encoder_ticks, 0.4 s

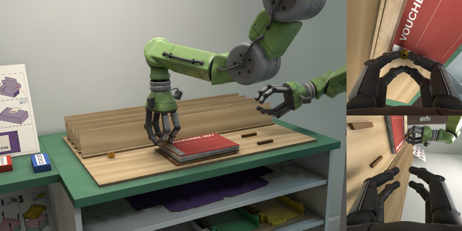R joints 14 -22 46 42 -132 101 33, 445 -37 931, 26 94 -21, 1 22 98, 19, tips 18 -17 147, 18 17 147, -18 17 147, -18 -18 147. L joints 22 -11 32 75 139 119 140, 425 335 874, 0 0 -100, -92 -38 0, 13, tips 18 14 146, 18 -15 146, -18 -6 145, -18 4 145. Torso joints 847. Base. Camera -650 799 1257, 88 -41 -25, -43 -90 -3
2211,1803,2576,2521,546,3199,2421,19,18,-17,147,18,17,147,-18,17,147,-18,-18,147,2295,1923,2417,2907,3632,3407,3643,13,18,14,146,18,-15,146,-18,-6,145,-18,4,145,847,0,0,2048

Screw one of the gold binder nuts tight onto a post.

2211,1802,2576,2521,546,3199,2421,19,18,-17,146,18,18,147,-18,17,147,-18,-17,147,2286,1937,2452,2842,3645,3385,3116,0,18,-2,138,18,8,134,-18,18,132,-18,-18,131,847,0,0,2048
